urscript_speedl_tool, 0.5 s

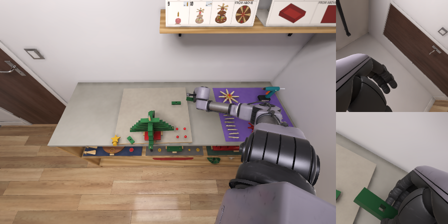R 198 783 611, -5 100 2, 18 -1 98, 20, tips 15 28 124, 22 63 125, 5 62 125, -12 42 56, -28 40 51. L -422 550 -168, -63 72 27, 57 67 -47, 42, tips 15 -18 124, 23 -76 125, 5 -75 125, -13 -76 122, -34 -76 109. Base. Head -60 58. Camera 894, 0 84 54, 100 0 0

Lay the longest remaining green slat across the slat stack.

speedl(in_tool([0.134, -0.086, -0.086, 0.04, 0.01, -0.71]), a=5) # right
rq_move(241) # right
set_thumb([0.000, 0.000, 0.000]) # right
set_index([0.000, 0.000, 0.000]) # right
set_middle([0.000, 0.002, 0.002]) # right
set_ring([0.000, 0.002, 0.000]) # right
set_little([0.000, 0.002, 0.000]) # right
speedl(in_tool([0.000, 0.000, 0.000, 0.00, 0.00, 0.00]), a=5) # left
rq_move(143) # left
set_thumb([0.000, 0.000, 0.000]) # left
set_index([0.000, 0.000, 0.000]) # left
set_middle([0.000, 0.000, 0.000]) # left
set_ring([0.000, 0.000, 0.000]) # left
set_little([0.000, 0.000, 0.000]) # left
set_base([0.000, 0.000, 0.000])
set_head([0.00, 0.00])
